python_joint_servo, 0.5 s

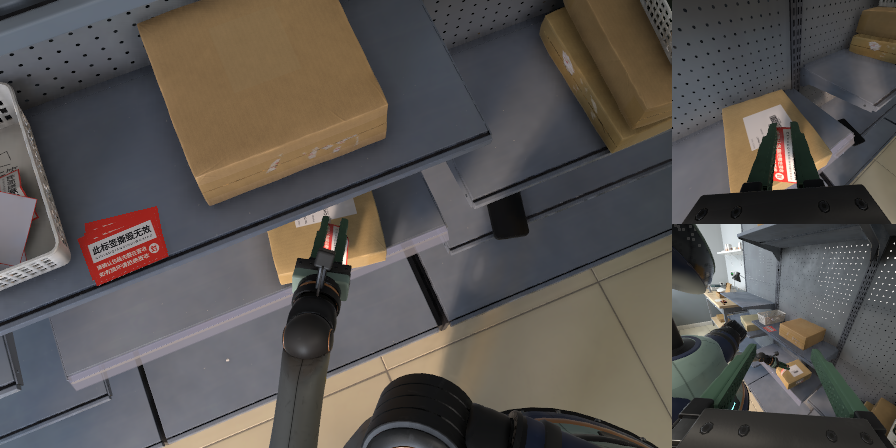R joints 70 28 -6 120 -63 83 4, 285 -63 682, -5 98 -21, 100 5 0, 80. L joints -45 14 28 120 -144 22 -7, 323 446 150, 85 20 -49, 24 -97 1, 18. Torso joints 331. Camera 5 281 1245, 28 14 -95, 39 -92 -2
right.servo_j([1.222, 0.497, -0.112, 2.095, -1.105, 1.449, 0.061])
right.gripper.move(0.080)
left.servo_j([-0.780, 0.242, 0.492, 2.093, -2.516, 0.388, -0.120])
left.gripper.move(0.018)
torso.move(0.331)

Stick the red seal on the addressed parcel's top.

left.servo_j([-0.710, 0.196, 0.534, 2.012, -2.559, 0.378, -0.125])
left.gripper.move(0.016)
